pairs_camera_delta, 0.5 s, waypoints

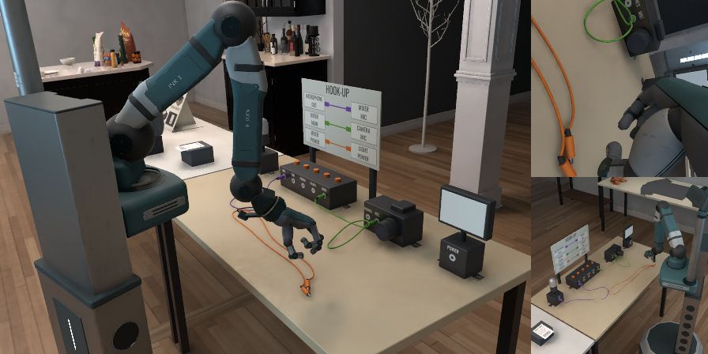R 105 197 1165, 29 96 -7, 86 -22 46, 10, tips 18 29 107, 18 65 108, 6 43 74. Base. Camera 672, -6 -94 -35

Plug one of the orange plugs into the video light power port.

position x=-21 y=+23 z=-29 rotation rx=+7.9 ry=+11.4 rz=+7.2 thumb thumb_x=+0 thumb_y=+0 thumb_z=+0 index index_x=-1 index_y=-1 index_z=+0 middle middle_x=+0 middle_y=+0 middle_z=+0 | base forward=+0 left=+0 turn_left=+0.0
